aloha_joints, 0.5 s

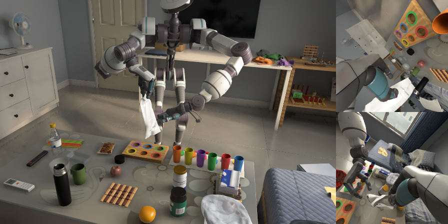R joints 93 35 -37 83 76 -84 -28, 861 -192 483, 1 0 -100, 50 86 0, 0, tips 18 47 154, 26 64 155, 9 56 78. L joints 118 28 -123 86 33 27 -61, 797 -114 302, 66 -74 -9, 71 59 37, 21, tips 22 -29 153, 22 -87 155, 9 -55 93. Torso joints 347. Camera 2145 -167 967, -91 7 -41, 6 100 3
[2.060, 0.485, -2.148, 1.509, 0.571, 0.476, -1.059, 0.17, 0.022, -0.029, 0.153, 0.022, -0.087, 0.155, 0.009, -0.055, 0.093, 1.617, 0.609, -0.653, 1.447, 1.327, -1.470, -0.488, 0.00, 0.018, 0.047, 0.154, 0.026, 0.064, 0.155, 0.009, 0.056, 0.078, 0.347]

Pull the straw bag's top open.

[2.055, 0.439, -2.143, 1.450, 0.568, 0.488, -1.032, 0.12, 0.022, -0.033, 0.153, 0.023, -0.082, 0.154, 0.009, -0.054, 0.093, 1.617, 0.609, -0.653, 1.447, 1.327, -1.470, -0.487, 0.00, 0.026, 0.084, 0.137, 0.032, 0.029, 0.137, 0.009, 0.055, 0.079, 0.347]
